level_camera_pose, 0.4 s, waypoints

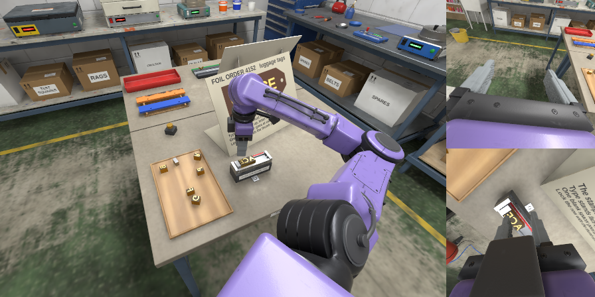R 58 474 471, 0 100 0, -1 0 100, 37. L -499 222 -97, -50 34 80, 86 12 49, 94. Base. Head -50 46. Camera 1457, 0 71 70, 100 0 0
R515619368500600500499500600037 L375555226450534580586512549094 B500500500 E500500

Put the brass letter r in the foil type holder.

R496620372499600500576501565037
